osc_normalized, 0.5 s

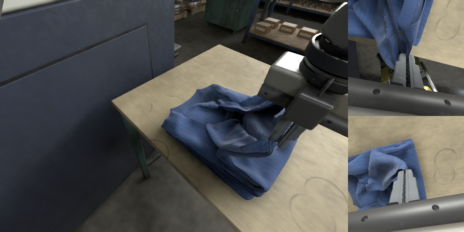R 402 -322 1052, 8 -11 -99, -73 -68 2, 2. L 268 -173 1032, 1 -4 -100, -69 -72 2, 3. Base. Head 0 49. Camera 118 0 1255, 66 0 -75, 0 -100 0

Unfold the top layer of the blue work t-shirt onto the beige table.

[0.060, 0.083, -0.001, -0.011, 0.001, 0.048, 0.97, 0.037, 0.054, 0.005, -0.002, 0.001, 0.059, 0.96, 0.000, 0.000, -0.062, 0.000, 0.000]
